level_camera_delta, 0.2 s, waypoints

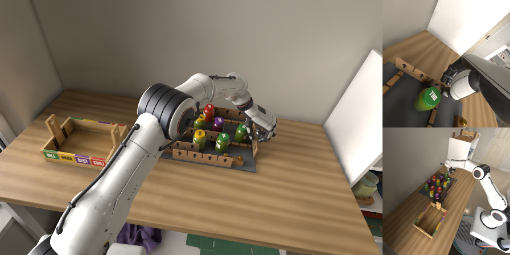R 342 669 701, 8 100 -1, 99 -8 -15, 12, tips 21 50 177, 33 83 178, 9 83 178, -14 57 94, -30 55 85. Base. Camera 743, 5 67 74, 100 -7 0

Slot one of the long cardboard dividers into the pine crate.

R500507500500500500501t500500500i500500500m500501501r500500500l501500500 B500500500
